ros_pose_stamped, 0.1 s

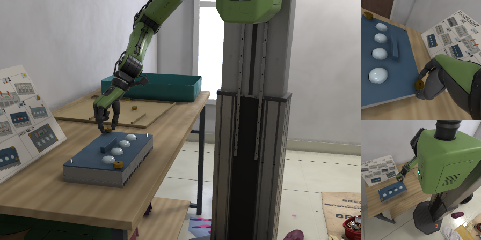R 283 -387 70, 1 -1 -100, 93 -38 1, 17, tips 10 26 125, 19 70 126, 7 45 69, -10 42 62. Base. Camera 1269 363 461, -86 -42 -28, -44 90 2
pose: {position: {x: 0.2830, y: -0.3867, z: 0.0702}, orientation: {x: 0.830, y: 0.557, z: 0.001, w: 0.004}}
gripper: {position: 0.0167}
thumb: {thumb_x: 0.0097, thumb_y: 0.0258, thumb_z: 0.1251}
index: {index_x: 0.0193, index_y: 0.0702, index_z: 0.1260}
middle: {middle_x: 0.0066, middle_y: 0.0447, middle_z: 0.0690}
ring: {ring_x: -0.0100, ring_y: 0.0423, ring_z: 0.0619}
base: {forward: 0.0000, left: 0.0000, turn_left: 0.000}

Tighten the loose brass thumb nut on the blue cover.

pose: {position: {x: 0.2827, y: -0.3869, z: 0.0702}, orientation: {x: 0.830, y: 0.557, z: 0.001, w: 0.004}}
gripper: {position: 0.0064}
thumb: {thumb_x: -0.0043, thumb_y: 0.0338, thumb_z: 0.1241}
index: {index_x: 0.0313, index_y: 0.0622, index_z: 0.1260}
middle: {middle_x: 0.0066, middle_y: 0.0447, middle_z: 0.0691}
ring: {ring_x: -0.0099, ring_y: 0.0423, ring_z: 0.0611}
